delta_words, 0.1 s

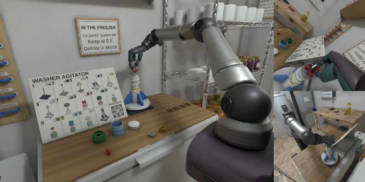R -31 157 921, -29 96 -1, -86 -26 -44, 2, tips 16 35 124, 16 59 125, 6 45 62, -10 43 56, -22 42 51. Base. Camera 432, -1 33 95, 100 4 0

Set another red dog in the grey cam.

R right 1 down 6 away 2 tipnear 1 tipleft 1 close 2t502517494i502484494m500500500r500500500l501499501
